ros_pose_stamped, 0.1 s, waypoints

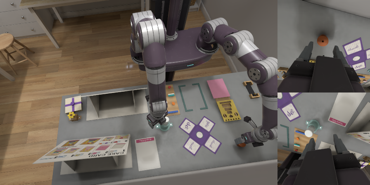R 420 -171 185, 0 2 -100, 50 -87 -2, 64. L 570 299 69, -1 0 -100, 0 -100 0, 70. Base. Camera 668 -259 1005, -47 2 -88, 14 99 -5
right_pose: {position: {x: 0.4195, y: -0.1710, z: 0.1853}, orientation: {x: -0.966, y: -0.259, z: -0.004, w: 0.009}}
right_gripper: {position: 0.0640}
left_pose: {position: {x: 0.5705, y: 0.2992, z: 0.0694}, orientation: {x: 1.000, y: 0.000, z: -0.006, w: 0.001}}
left_gripper: {position: 0.0700}
base: {forward: 0.0000, left: 0.0000, turn_left: 0.000}

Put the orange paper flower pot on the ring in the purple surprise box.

right_pose: {position: {x: 0.4234, y: -0.2828, z: 0.1953}, orientation: {x: -0.974, y: -0.226, z: -0.004, w: 0.003}}
left_pose: {position: {x: 0.5692, y: 0.2983, z: 0.0626}, orientation: {x: 1.000, y: 0.000, z: 0.000, w: 0.000}}
base: {forward: 0.0004, left: 0.0004, turn_left: 0.000}
